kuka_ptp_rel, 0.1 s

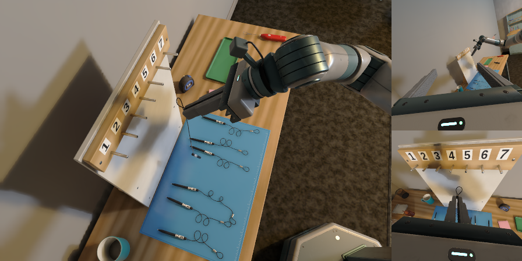R joints -23 64 54 123 -126 85 49, 479 -688 436, 68 -33 -66, -59 -78 -22, 6. L joints 61 34 -19 100 -63 71 -45, 608 106 663, 6 -100 -7, -96 -4 -27, 128. Torso joints 817. Camera 551 -406 929, -12 -42 -90, -93 37 -5

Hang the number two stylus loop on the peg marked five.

R: PTP_REL {A1 -0.67, A2 -1.05, A3 0.12, A4 0.68, A5 -3.20, A6 -2.35, A7 -1.71}
R: GRIP(0.4)
